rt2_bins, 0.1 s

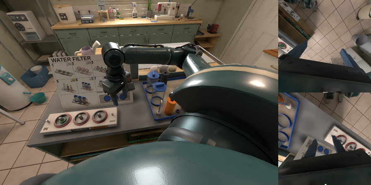R 365 -215 1045, 1 1 -100, -15 99 1, 50. L 330 419 1206, 0 0 -100, 0 100 0, 110. Base. Head -45 46. Camera 87 -57 1403, 49 -49 -72, -71 -71 0

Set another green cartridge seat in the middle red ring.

0 118 112 128 127 128 118 139 128 128 128 128 128 128 0 128 128 128 128 128
